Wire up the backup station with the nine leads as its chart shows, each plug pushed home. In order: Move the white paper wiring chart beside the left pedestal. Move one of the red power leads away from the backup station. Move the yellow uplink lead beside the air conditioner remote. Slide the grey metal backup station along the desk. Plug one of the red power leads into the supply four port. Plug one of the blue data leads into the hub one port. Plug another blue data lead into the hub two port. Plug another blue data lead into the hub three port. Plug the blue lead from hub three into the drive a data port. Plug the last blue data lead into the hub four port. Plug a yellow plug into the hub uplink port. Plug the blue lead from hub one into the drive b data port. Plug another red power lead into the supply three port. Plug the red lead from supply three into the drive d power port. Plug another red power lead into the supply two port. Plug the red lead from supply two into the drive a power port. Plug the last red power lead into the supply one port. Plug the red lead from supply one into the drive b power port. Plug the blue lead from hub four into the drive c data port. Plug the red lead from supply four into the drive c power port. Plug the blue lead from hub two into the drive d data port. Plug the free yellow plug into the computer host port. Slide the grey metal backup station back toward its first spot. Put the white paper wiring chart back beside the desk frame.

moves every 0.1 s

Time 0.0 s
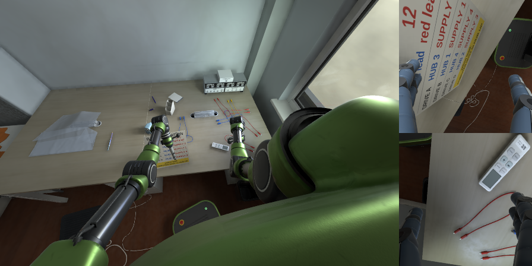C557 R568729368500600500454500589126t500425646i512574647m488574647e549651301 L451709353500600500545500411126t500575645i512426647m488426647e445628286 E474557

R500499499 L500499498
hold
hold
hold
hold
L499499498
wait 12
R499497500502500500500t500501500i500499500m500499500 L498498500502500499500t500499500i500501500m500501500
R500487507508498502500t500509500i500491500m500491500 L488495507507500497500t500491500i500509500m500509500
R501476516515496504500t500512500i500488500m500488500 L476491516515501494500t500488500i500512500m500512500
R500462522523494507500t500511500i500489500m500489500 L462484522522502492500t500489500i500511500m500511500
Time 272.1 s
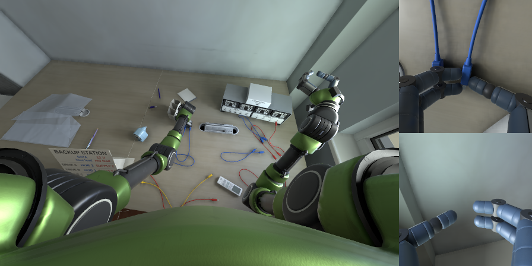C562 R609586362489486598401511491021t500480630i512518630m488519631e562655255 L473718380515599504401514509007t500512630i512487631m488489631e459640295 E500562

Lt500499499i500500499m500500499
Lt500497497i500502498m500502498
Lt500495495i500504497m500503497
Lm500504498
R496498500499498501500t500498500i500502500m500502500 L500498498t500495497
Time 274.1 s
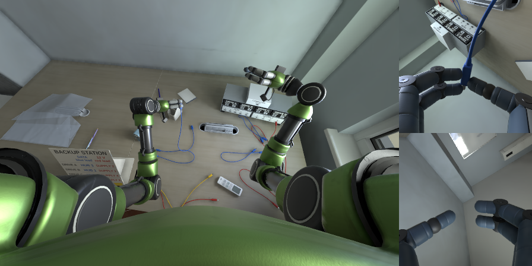C562 R539580357404475510503454411025t500478630i512520631m488521631e571648280 L474641371580538547442569542005t500511628i512488630m488490630e445654265 E500562

R451492492492464515500 L501426478519509475500
R450490493491464514500 L502427477518510475500
R448489493490464513500 L502426476518511476500
R445487493489464512500 L502426476518513476500
R443485492489464510500 L502426475518514477500
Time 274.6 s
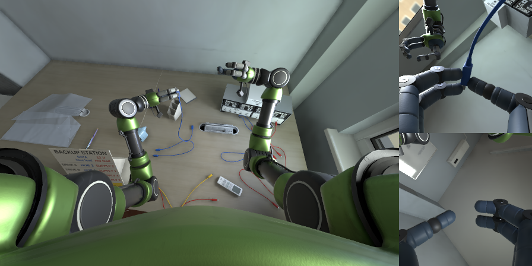C562 R519575353417455467554449433025t500478630i512520631m488521631e564644292 L476610361592499539473570566005t500511628i512488630m488490630e442654262 E500562

R443483491489466508500 L503425475517516477500
R445483489490468505500 L503425475517518478500
R451484487492472503500 L503425475516520478500
R460486488494478502500 L504425475516522478500t500496499m500505498
R477491492497487501500 L505427476514524478500
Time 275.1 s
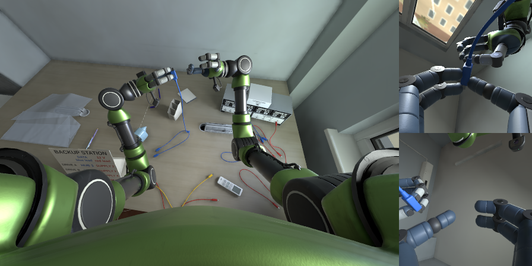C562 R495568347446442440582448477025t500478630i512520631m488521631e551636303 L478573348591458504520550585005t500511629i512488630m488490630e439651273 E500562

L506434478512524480500
R500499498 L508450483507522483500
L511468488503519487500
L513488492499513491500
L513501494497509495500
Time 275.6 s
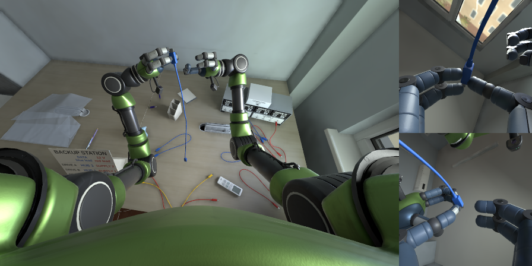C562 R494567347447441439582448479025t500478630i512520631m488521631e548635304 L482556342576440475553536577005t500511629i512488630m488491630e439647285 E500562

L509505492
L505503491500502499500
L505500493501501500500
L507500497500502500500
L511499503499503500500
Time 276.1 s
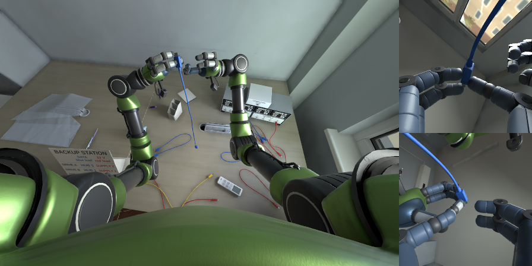C562 R494567347447441439582448479025t500478630i512520631m488521631e549635304 L485557340575439473556536575005t500511629i512488630m488491630e441648283 E500562

L512500506498504500500
hold
L504499501
R500499498
hold
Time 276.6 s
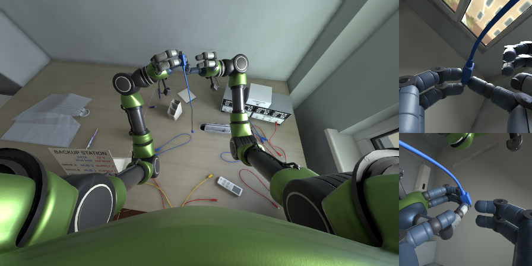C562 R494567347447441439582448479025t500478630i512520631m488521631e548635304 L488557341574439472559537572005t500511629i512488630m488491630e442647285 E500562

Lt500495497i500504499m500504497
hold
hold
R501500499 L501500499
R502500498
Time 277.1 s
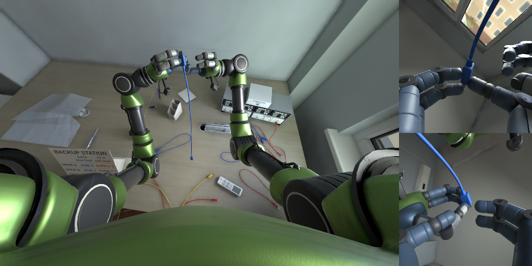C562 R494567347447441439582448479025t500478630i512520631m488521631e548635304 L488557341574439472559537572004t500511629i512488630m488491630e442647285 E500562

hold
R501499498 L501499498
hold
hold
hold
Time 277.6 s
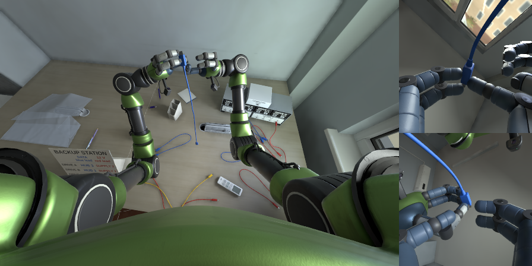C562 R494567347447441439582448479025t500478630i512520631m488521631e549635304 L488557341574439472559537572004t500511629i512488630m488491630e442647285 E500562

hold
hold
hold
B500503504
B498514515
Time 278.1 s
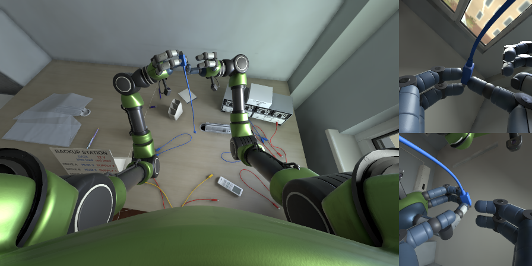C562 R494567347447441439583448479025t500478630i512520631m488521631e548635304 L488557341574439472559537572004t500511629i512488630m488491630e442647285 E500562

B496529530
B494539539
B494540540
B495531531
B497516516
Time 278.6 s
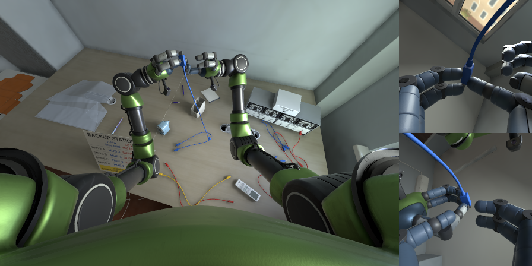C562 R495567347446442439582447479025t500478630i512520631m488521631e555635304 L489557341573438472559536572004t500511629i512488630m488491630e448647285 E500562

hold
hold
hold
hold
hold
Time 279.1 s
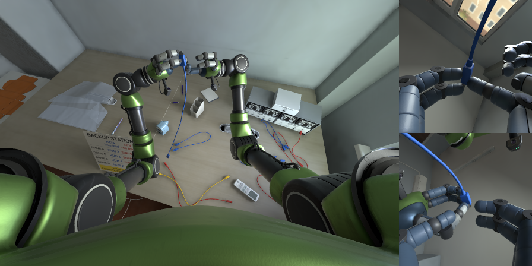C562 R494567347447441439583448479025t500478630i512520631m488521631e547635304 L488557341574439472559537572004t500511629i512488630m488491630e441647284 E500562

Lt500496498i500505497m500503498
hold
hold
hold
hold
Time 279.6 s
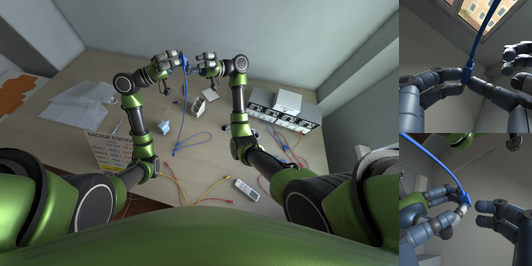C562 R494567347447441439582448479025t500478630i512520631m488521631e548635304 L488557341574439472559537572004t500511629i512488630m488491630e442647285 E500562

hold
hold
hold
hold
hold
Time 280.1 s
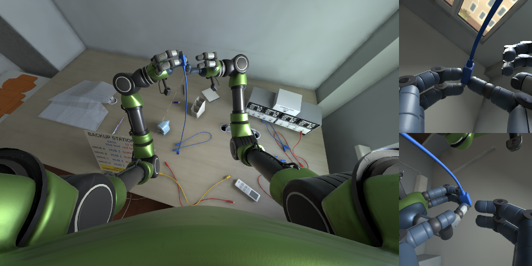C562 R494567347447441439582448479025t500478630i512520631m488521631e549635304 L488557341574439472559537572004t500511629i512488630m488491630e442647285 E500562

hold
hold
hold
hold
hold
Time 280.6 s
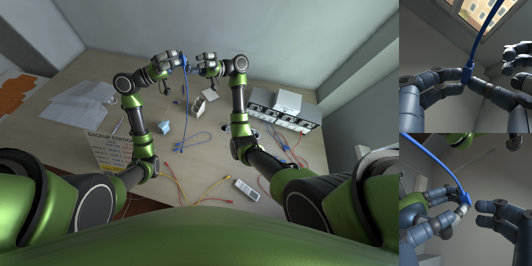C562 R494567347447441439582448479025t500478630i512520631m488521631e549635304 L488557341574439472559537572004t500511629i512488630m488491630e442647285 E500562

hold
R495495494504498506500
R489491489508495511500
R484487485509494514500
R484487484508495513500
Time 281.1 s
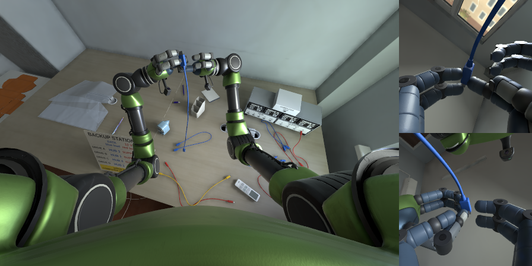C562 R491564343458441431589460479025t500479629i512520631m488521631e545634305 L488557341574439472559537572004t500511629i512488630m488491630e442647285 E500562

R487487484506497509500
R490487485504498506500
R493487487
R494487487 Lt500495497i500504498
hold
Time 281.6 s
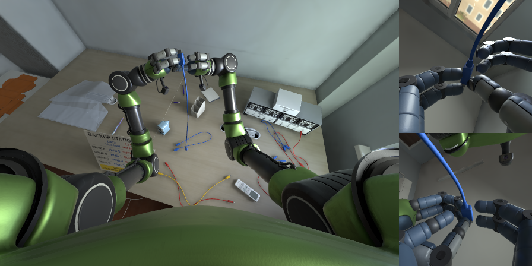C562 R488562340460441430591464478028t500476630i512520631m488521631e543635304 L487556341576441473556538574004t500510629i512488630m488490630e441646286 E500562

Rt500503500
Rt500505500
hold
Rt500506500
Rt500507500
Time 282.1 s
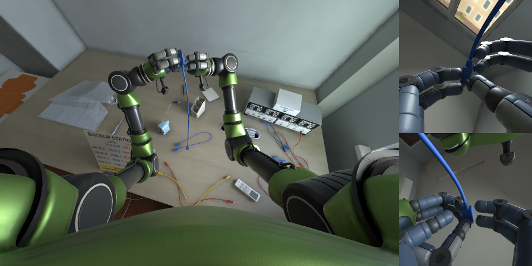C562 R488562339459441430590463478028t500476630i512520631m488521631e543635304 L487556341577442473555538574004t500510628i512488630m488490630e441646286 E500562

Rt500507499
Rt500507499
hold
Rt500506499
hold
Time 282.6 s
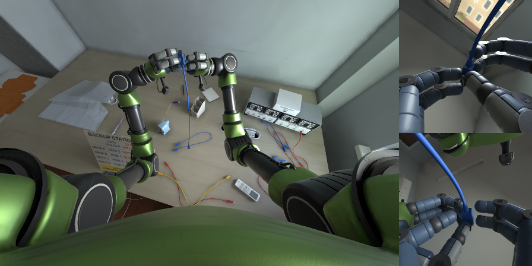C562 R487561338460441430591464479023t500481629i512520631m488521631e543635303 L487556341576442472556538574004t500510628i512488630m488490630e441646286 E500562

hold
hold
Rt500500499
Rt500499500
Rt500498500
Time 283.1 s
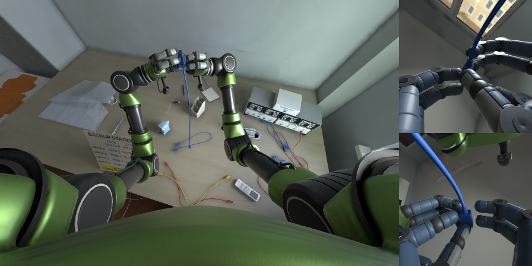C562 R487561338462440429592465480022t500482629i512520631m488521631e542635303 L487556342575441471557537573004t500510628i512488630m488490630e442646286 E500562

hold
Rt500498500
Rt500498500
hold
Rt500498501
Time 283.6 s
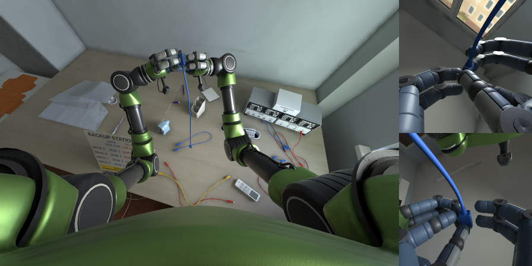C562 R487561338462440429592465480024t500479629i512520631m488521631e542635303 L487557342575441471557537573004t500510628i512488630m488490630e442646286 E500562

hold
hold
hold
hold
hold
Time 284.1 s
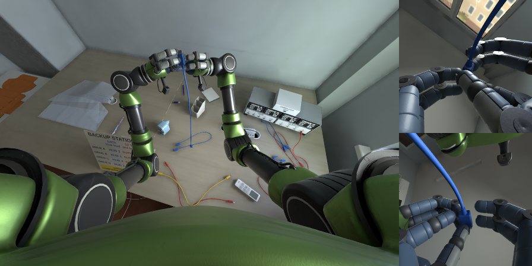C562 R487561338462440429592465480025t500478630i512520631m488521631e542635303 L487557342575441471557537573004t500510628i512488630m488490630e442646286 E500562

hold
hold
hold
hold
Rt500500499
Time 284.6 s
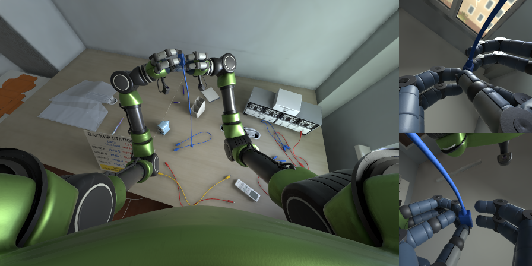C562 R487561338462440429592465480025t500478630i512520631m488521631e542635303 L487557342575441471557537573004t500510628i512488630m488490630e442646286 E500562

hold
Rt500501499
hold
hold
hold
Rt500500501
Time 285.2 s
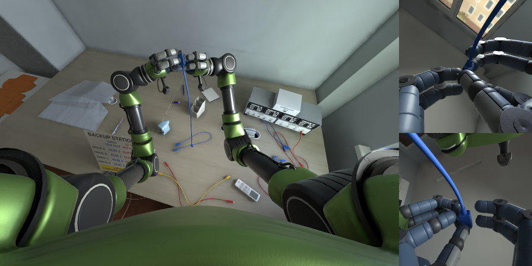C562 R487561338462440429592465480025t500479629i512520631m488521631e542635303 L487557342575441471557537573004t500510628i512488630m488490630e442646286 E500562

hold
hold
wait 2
R501500502
R503503506502500501500
R506507511
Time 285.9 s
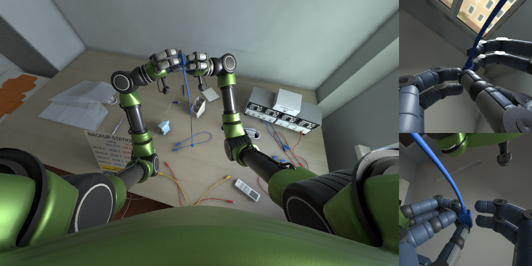C562 R488561338462440429592465480024t500479630i512520631m488521631e542635304 L487557342575441471557537573004t500510628i512488630m488490630e442646286 E500562

R508510514501501500500t500499500
R509513517501502499500t500497500
R510514519
R509512515501503499500t500497500
R508509511t500498500
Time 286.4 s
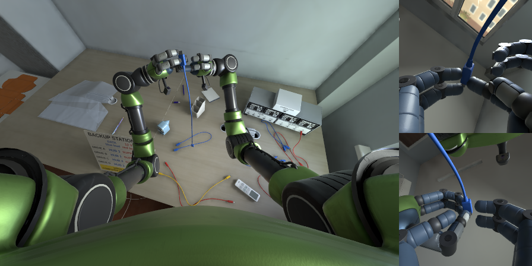C562 R490566344461440430591464480025t500478630i512520631m488521631e544634305 L488557342574439470559536572004t500510628i512488630m488490630e442646285 E500562

R505506507501502499500
hold
hold
hold
R501500499500500500500
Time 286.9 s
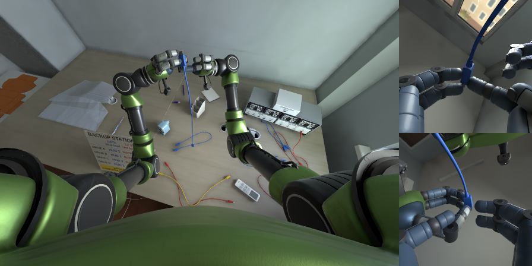C562 R492568347459441430590463478026t500477630i512520631m488521631e545633306 L488557341574439471559537572004t500510628i512488630m488490630e442647285 E500562

R500499498t500501500
R498494493497496496500
R495489487494493493500
R493485483493491492500
R492485482495492493500
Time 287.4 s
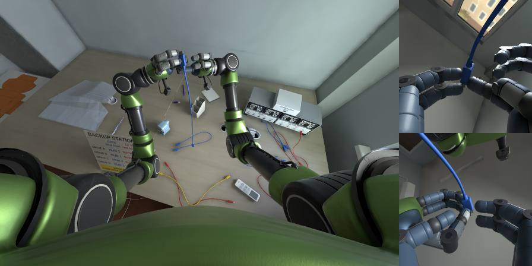C562 R490565344460440431589456487025t500478630i512520631m488521631e544633306 L488557341574439472559537572004t500510628i512488630m488490630e442647285 E500562

R493487485497495496500 Lt500496498m500503499
R495489487498498498500
R496491490499499499500
R497493491
hold
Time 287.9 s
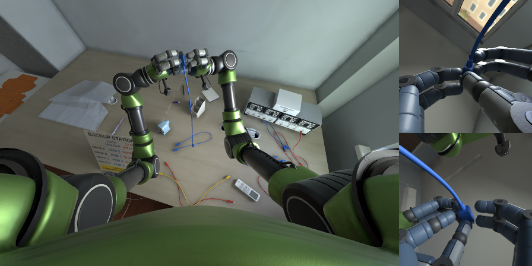C562 R488561339460439431587452492025t500478630i512520631m488521631e542633305 L488557341574439472559537572004t500510628i512488630m488490630e442647285 E500562

R499498496
R500499498 Lm500504498
hold
hold
hold
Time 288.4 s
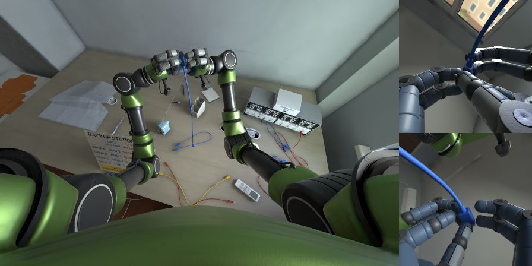C562 R487560338460439431587452492025t500478630i512520631m488521631e542633305 L488557341574439472559537572004t500510628i512488630m488491630e442647285 E500562

hold
R501499498
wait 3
Rt500505500i500495500m500495500
hold
Rt500505500i500495500m500495500
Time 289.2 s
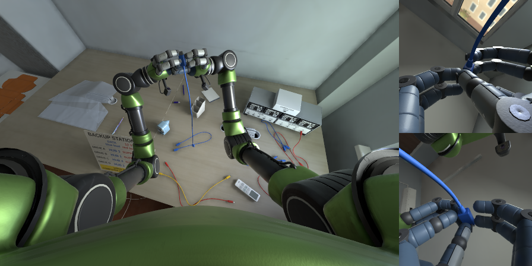C562 R488560338460439431587452492019t500481630i512517631m488518631e542633305 L488557341574439472559537572004t500510628i512488630m488491630e442647285 E500562

Rt500505500i500495500m500499500
Rt500500499i500495500
Rt500499499i500495500m500500499
Ri500495500
Rt500502499i500500499m500498499
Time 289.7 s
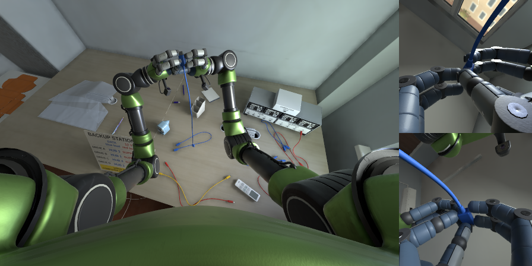C562 R488560338461439431587452492016t500482629i512511631m488518631e542633305 L488557341574439472559537572004t500510628i512488630m488491630e442647285 E500562

Rt500505498i500499499m500497499
Rt500507497i500498498m500495498
Rt500507497i500496498
Rm500495498
hold
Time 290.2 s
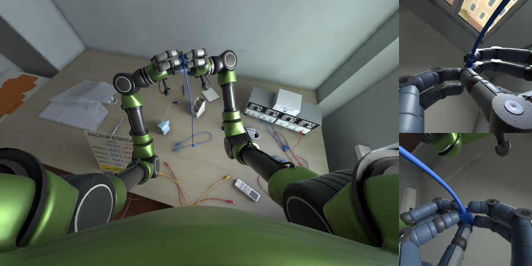C562 R487560338461439431587452492013t500485629i512512630m488517630e542633305 L488557341574439472559537572004t500511629i512488630m488491630e442647285 E500562

hold
Rt500508496i500493497m500492497 Lt500498499i500502499m500502499
Rt500509495i500492496m500491496 Lt500499500i500501500m500501500
Rt500509495 Lt500501500i500498500m500498500
Rt500509495m500491496 Lt500503500i500497500m500497500
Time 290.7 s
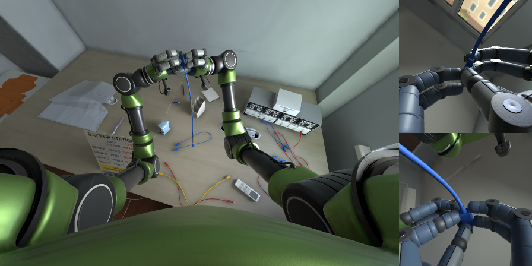C562 R488560338461439431587452492012t500485628i512511630m488516631e542633305 L488557341574439472559537572007t500512629i512487630m488490630e442647285 E500562

Lt500504500i500496500m500495500
Ri500492495 Lt500507500i500495500m500493500
Li500497500
Lm500496501
hold
hold
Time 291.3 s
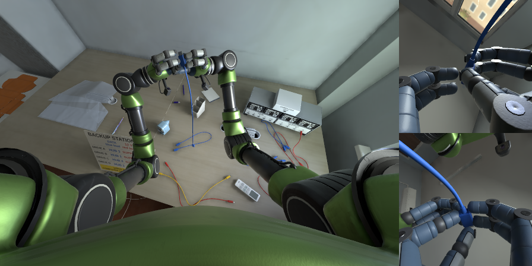C562 R488560338460439431587452492011t500485628i512511630m488516630e542633305 L488557341574439472559537572020t500519629i512482630m488482631e442647285 E500562

L496503500
L489509504
L480516507501499501500
L472521509501497501500
L465523510502490503500
